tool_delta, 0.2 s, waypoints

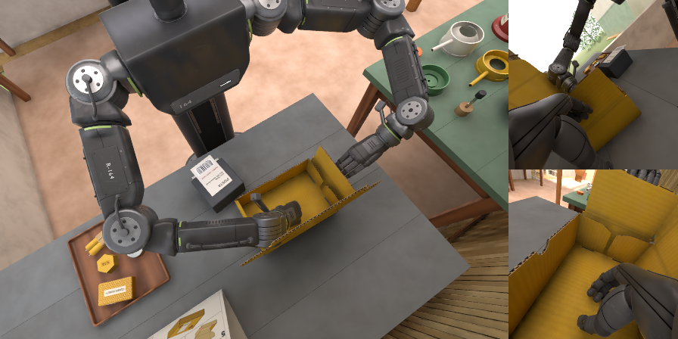R 41 780 190, -22 94 25, 93 13 35, 28, tips 13 19 105, 18 60 106, 4 59 105, -10 60 101, -23 62 92. L 227 688 297, -18 98 -10, 85 21 49, 81, tips 13 10 103, 18 -89 104, 4 -88 106, -10 -90 102, -24 -88 85. Base. Camera 800, -5 92 38, 100 6 0

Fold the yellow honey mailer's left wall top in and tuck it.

R498498511497489500501t500500500i500500500m500500500r498507503l500499500 L505468489507500500500t500500500i500500500m500500500r500500500l500499500 B500500500
